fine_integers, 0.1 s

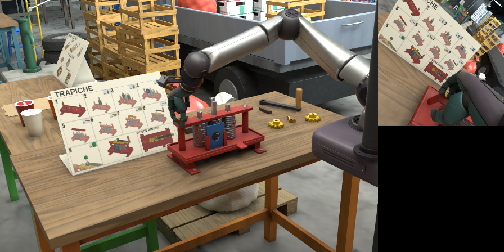R 487 423 176, 0 0 -100, 100 0 0, 24, tips 15 18 124, 16 70 124, 6 43 74, -10 41 66, -22 39 59. Base. Camera -736 1049 707, 81 -44 -37, -49 -87 -5
48704,42263,17623,22206,22186,-28,2367,1513,1802,12447,1573,7022,12446,644,4316,7428,-1014,4055,6627,-2151,3872,5922,0,0,0

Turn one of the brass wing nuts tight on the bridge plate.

51027,40820,17613,22202,22206,10,2537,1554,1847,12449,1572,7422,12546,641,4320,7443,-1016,4058,6644,-2084,3889,5893,1,8,-2
